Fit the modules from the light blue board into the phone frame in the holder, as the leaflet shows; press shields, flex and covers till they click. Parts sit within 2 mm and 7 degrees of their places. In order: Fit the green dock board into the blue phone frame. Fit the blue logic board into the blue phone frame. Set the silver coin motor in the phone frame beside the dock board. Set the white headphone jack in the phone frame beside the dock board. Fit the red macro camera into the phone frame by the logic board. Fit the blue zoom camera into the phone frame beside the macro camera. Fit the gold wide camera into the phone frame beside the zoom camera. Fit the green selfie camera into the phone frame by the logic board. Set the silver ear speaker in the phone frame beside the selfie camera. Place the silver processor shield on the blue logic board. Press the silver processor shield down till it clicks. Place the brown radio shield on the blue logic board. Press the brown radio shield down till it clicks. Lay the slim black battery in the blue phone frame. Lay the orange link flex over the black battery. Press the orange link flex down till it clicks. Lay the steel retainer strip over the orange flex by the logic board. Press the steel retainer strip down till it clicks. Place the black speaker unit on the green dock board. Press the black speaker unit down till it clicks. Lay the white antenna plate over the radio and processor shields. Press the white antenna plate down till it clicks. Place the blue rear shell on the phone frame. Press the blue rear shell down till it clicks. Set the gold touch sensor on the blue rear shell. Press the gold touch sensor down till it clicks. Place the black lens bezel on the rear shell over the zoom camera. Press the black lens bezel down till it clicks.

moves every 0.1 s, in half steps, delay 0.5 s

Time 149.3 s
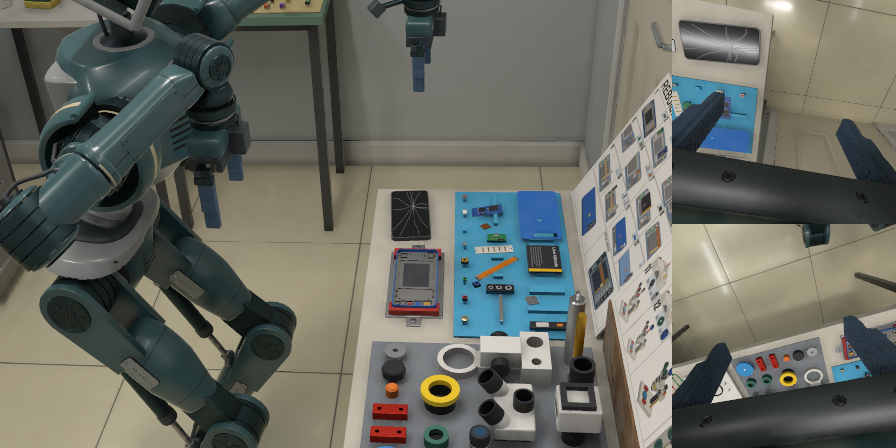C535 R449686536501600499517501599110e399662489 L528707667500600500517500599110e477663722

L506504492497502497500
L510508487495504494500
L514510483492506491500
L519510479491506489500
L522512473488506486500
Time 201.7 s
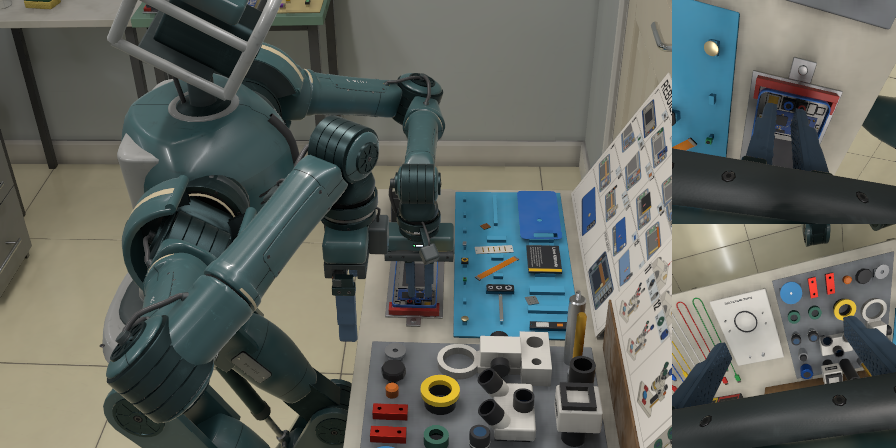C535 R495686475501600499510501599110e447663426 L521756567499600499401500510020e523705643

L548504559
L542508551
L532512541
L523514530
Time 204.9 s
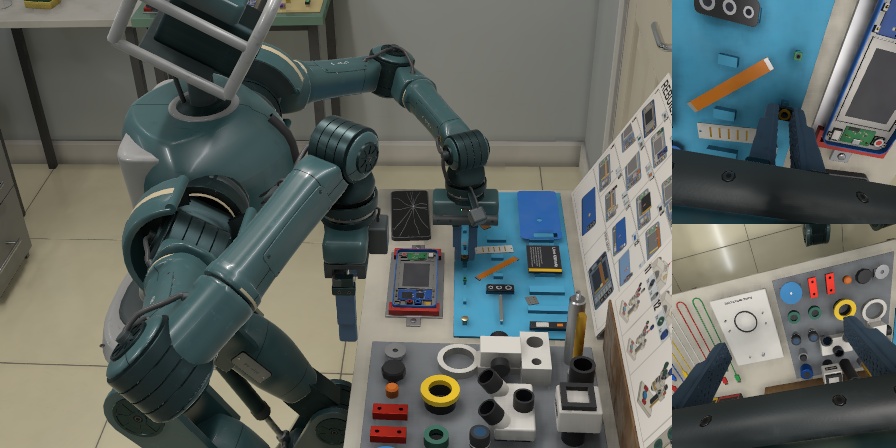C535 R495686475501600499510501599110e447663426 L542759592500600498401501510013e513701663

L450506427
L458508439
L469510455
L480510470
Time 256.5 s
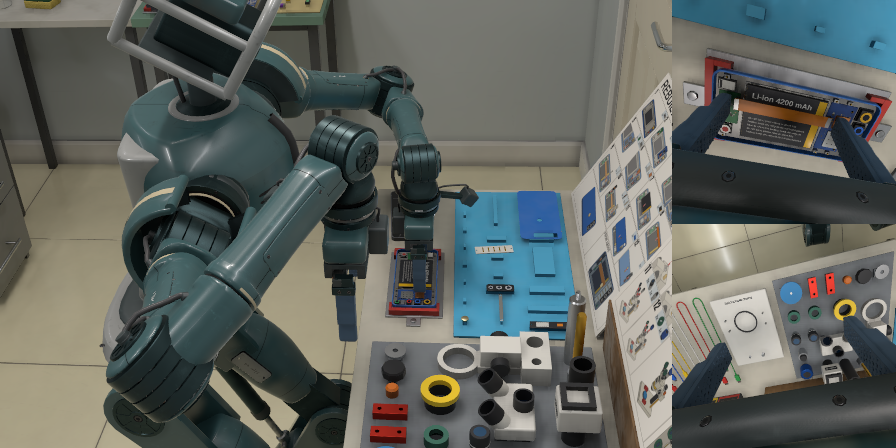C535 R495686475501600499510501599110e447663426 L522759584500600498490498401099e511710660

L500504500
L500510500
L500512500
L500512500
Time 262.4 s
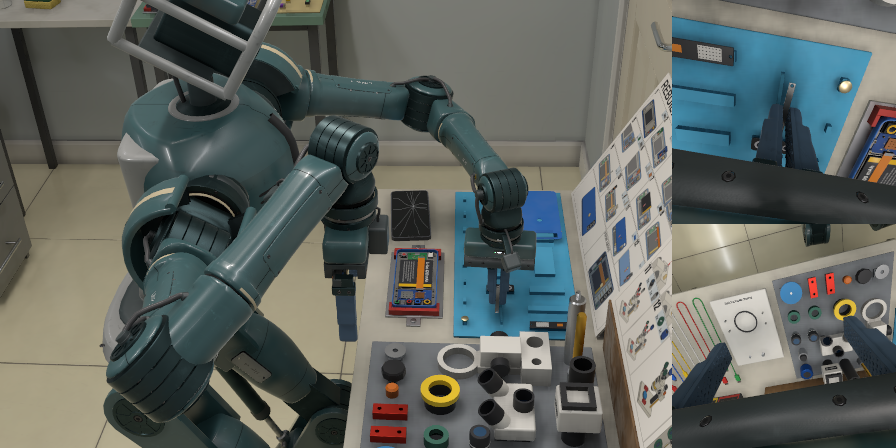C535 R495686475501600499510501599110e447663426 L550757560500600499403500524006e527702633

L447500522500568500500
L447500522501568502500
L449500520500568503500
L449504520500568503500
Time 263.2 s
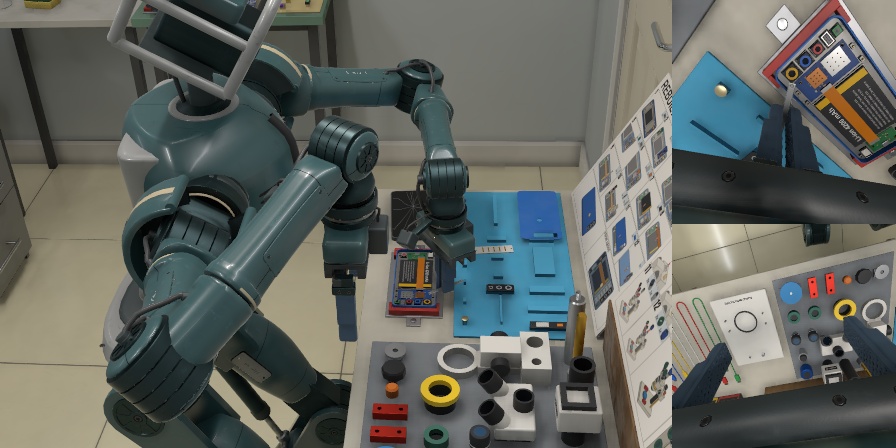C535 R495686475501600499510501599110e447663426 L529757568500600499461501592006e524700644

L490506503500512500500
hold
hold
hold
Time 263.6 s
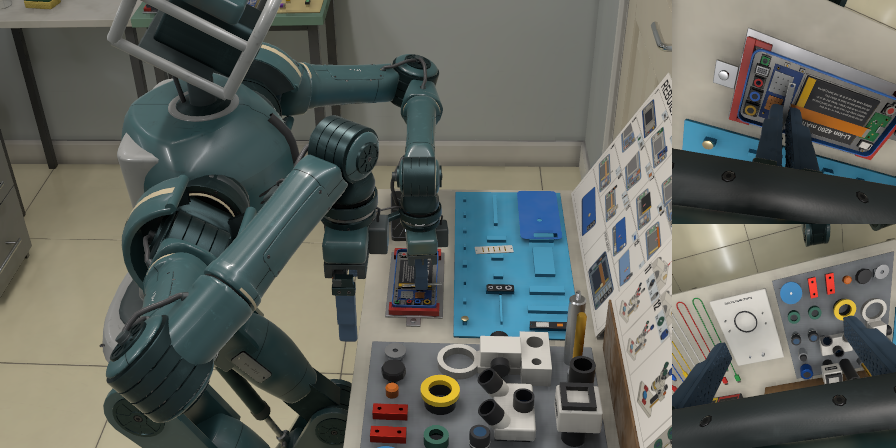C535 R495686475501600499510501599110e447663426 L520758572500600499505501600006e522700648

hold
L500502500
L499504498
L499506498
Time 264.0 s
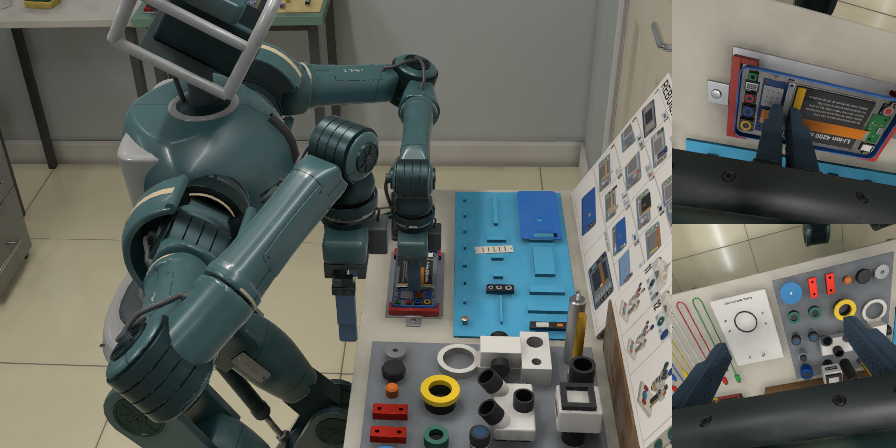C535 R495686475501600499510501599110e447663426 L518759573500600499511501599006e522700649

hold
L500502500
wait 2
L500500500501500502510
L500500500500500500507
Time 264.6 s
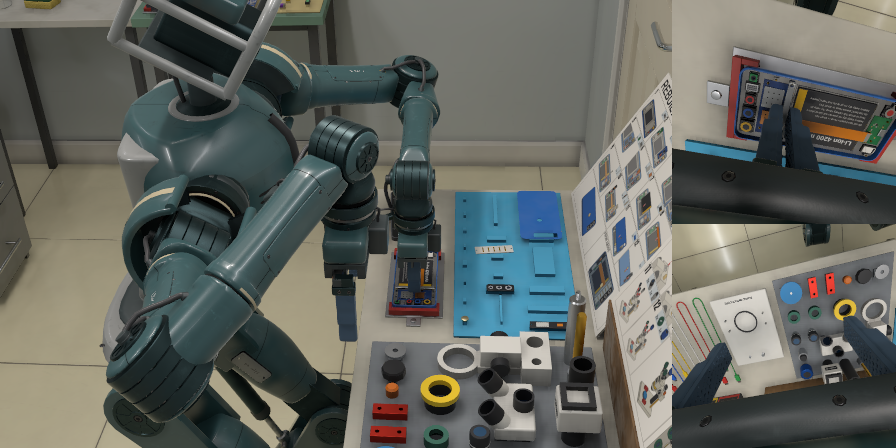C535 R495686475501600499510501599110e447663426 L518760573500600499510501599006e522701648

hold
hold
hold
L500496500
L500492500
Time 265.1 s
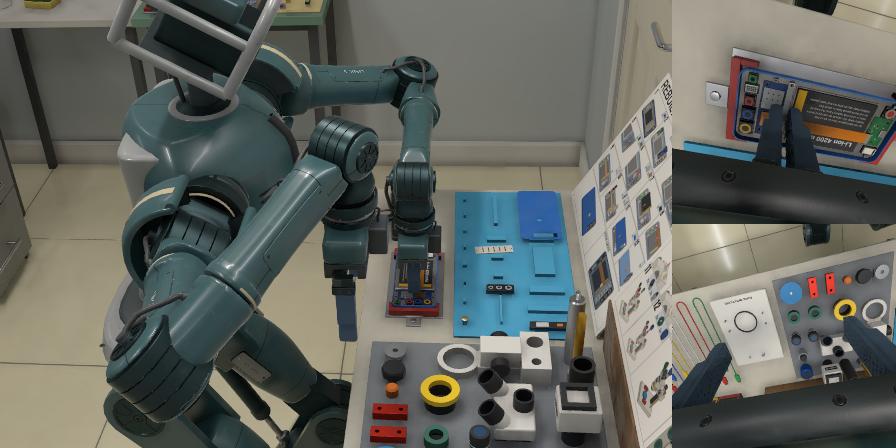C535 R495686475501600499510501599110e447663426 L518760573499600499510501599013e522701648

L501494502
hold
hold
L502500499500500500488
hold
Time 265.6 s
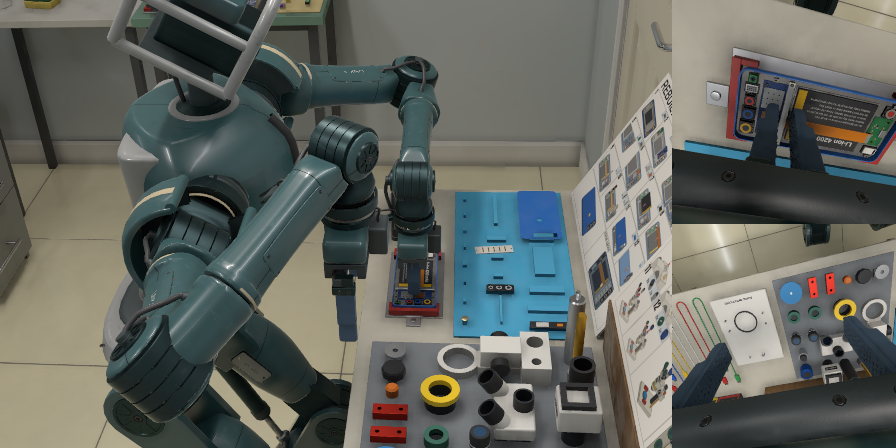C535 R495686475501600499510501599110e447663426 L518760573500600499510501599013e522700648

hold
hold
hold
L500506500
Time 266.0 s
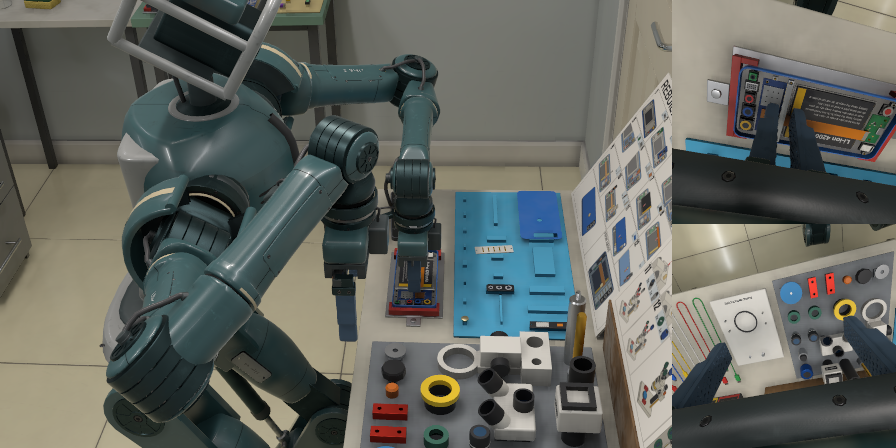C535 R495686475501600499510501599110e447663426 L518759573500600499510501599013e522700649

L500512500
L500512500
L500514500
L500516500
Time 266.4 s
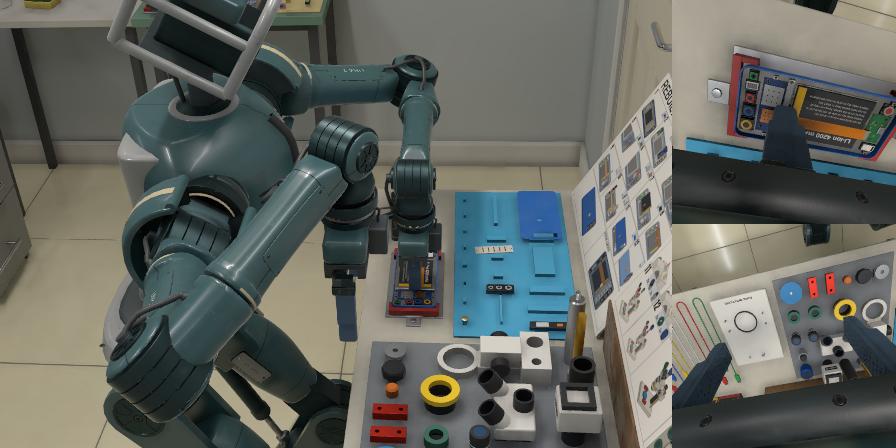C535 R495686475501600499510501599110e447663426 L518759573500600499510501599000e522700649

L500520500
hold
hold
L500510500
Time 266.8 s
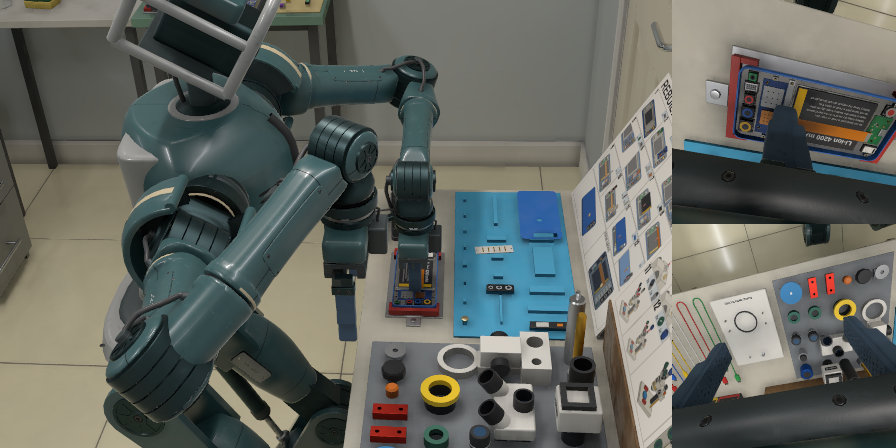C535 R495686476501600499510501599110e447663426 L518760573500600499511501599000e522701649

L500500500
L500494500
L502486499
L510484494
L524486488500500500523
L540490479
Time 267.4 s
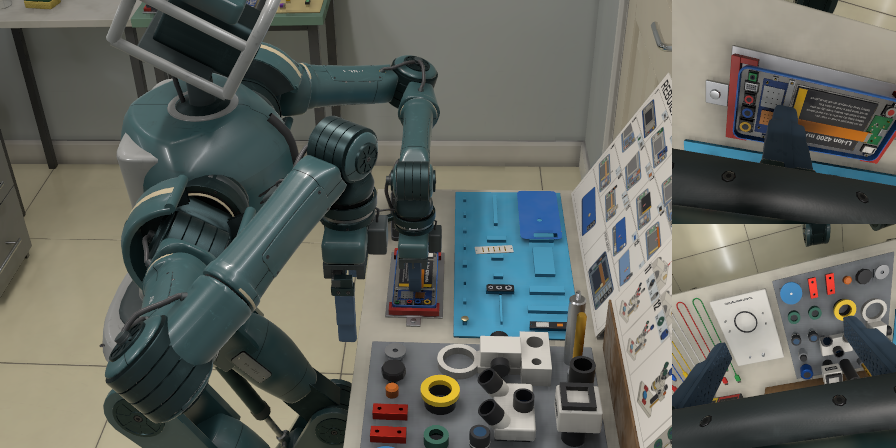C535 R495686475501600499510501599110e447663426 L518760573499600499510501599000e522701648

L556492470
L570496461
L581498456
L586498455
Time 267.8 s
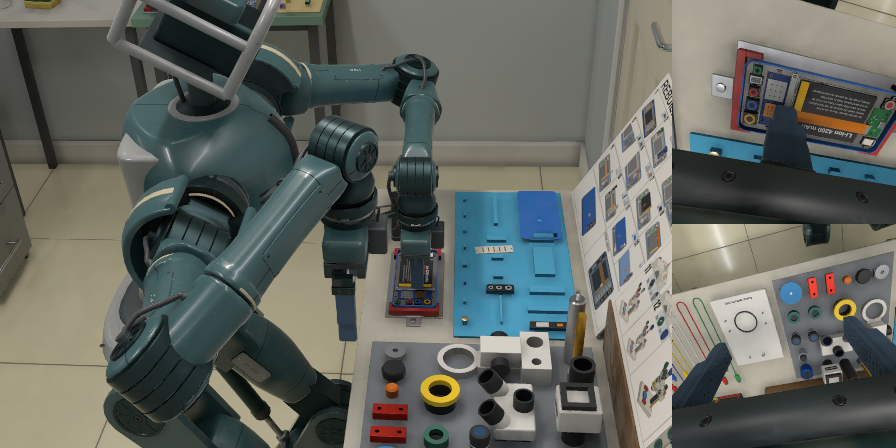C535 R495686475501600499510501599110e447663426 L520757572500600499511501599000e523700648

L587500454
L587502454
L584504454
L575508459
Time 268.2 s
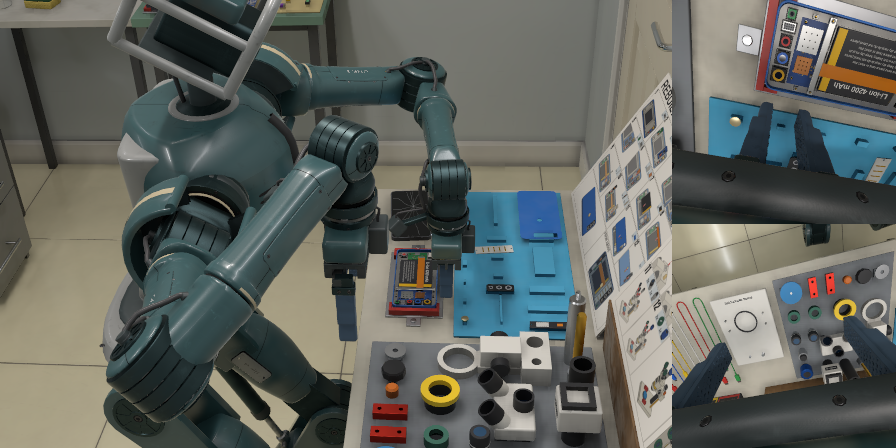C535 R495686475501600499510501599110e447663426 L533756565499600499510501599023e526698642

L563510466
L546512476
L531512484
L515510493
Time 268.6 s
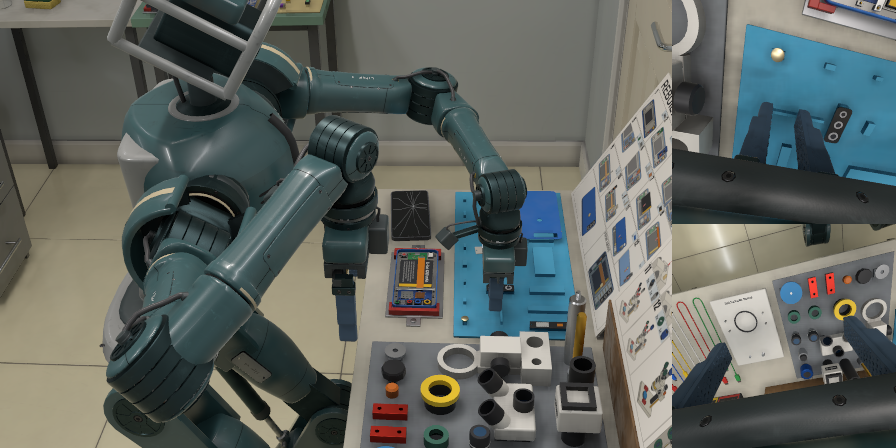C535 R495686475501600499510501599110e447663426 L555756553499600499510501599023e530697625

hold
hold
hold
hold
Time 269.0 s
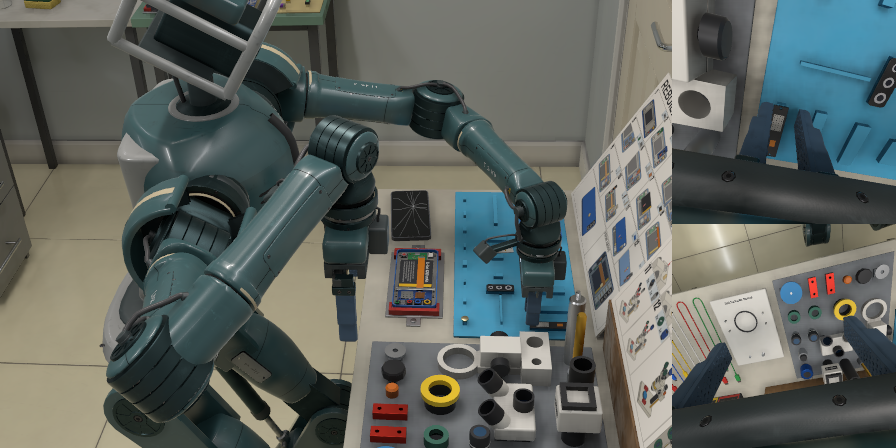C535 R495686475501600499510501599110e447663426 L565759547499600499510501599023e531698615

L500508500
L500514500
L500512500
L500506500
L500504500
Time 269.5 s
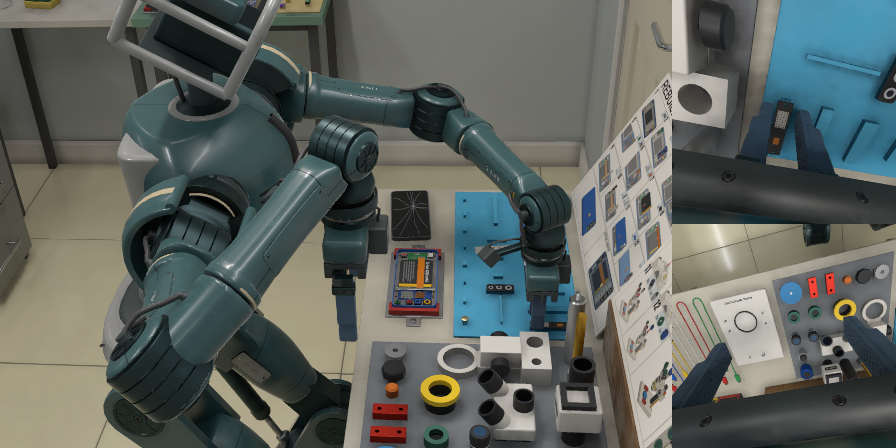C535 R495686475501600499510501599110e447663426 L566759547500600499510501599023e531698614

hold
hold
L500500500500500500497
L500500500500500500496
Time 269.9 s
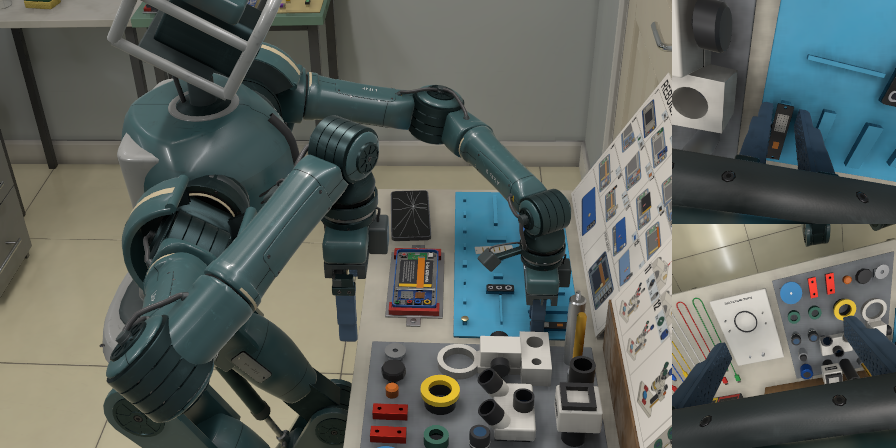C535 R495686475501600499510501599110e447663426 L566761547500600499510501599023e531699614

hold
L500500500500500500497
hold
L500500500500500500497
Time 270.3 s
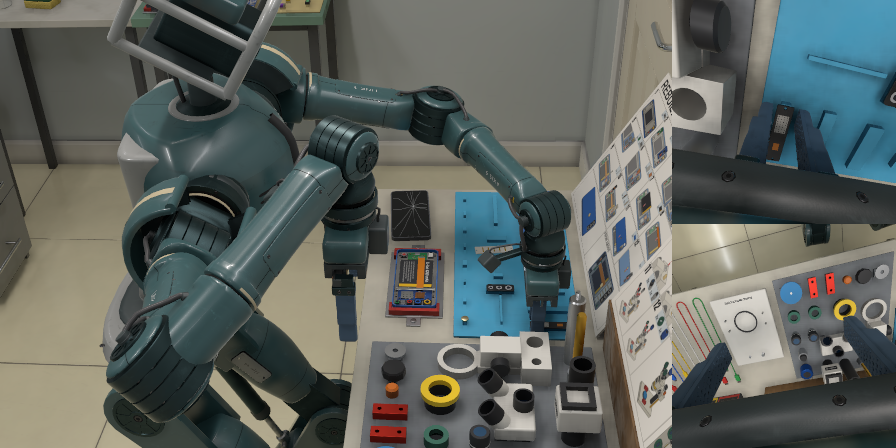C535 R495686475501600499510501599110e447663426 L566762547500600499510501599023e531699614

hold
hold
hold
hold
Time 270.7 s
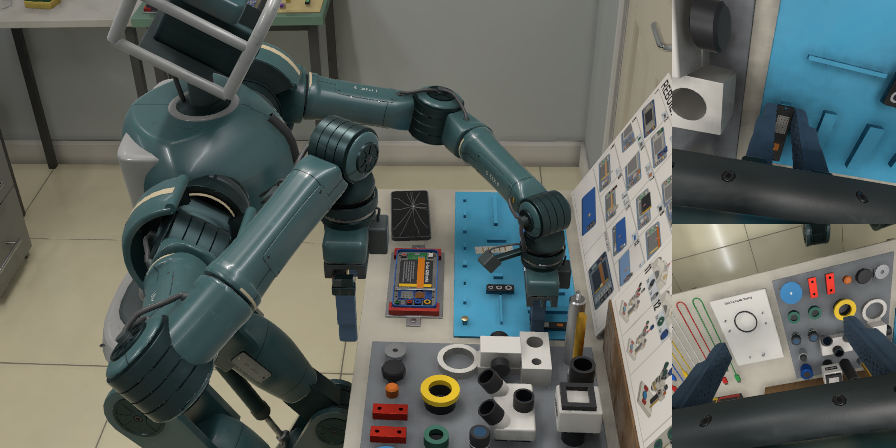C535 R495686475501600499510501599110e447663426 L566762547500600499510501599016e531699614

L500492500
L498484501
L491480508
L482480518
L471484530
L458490544
L448496556
L439500564
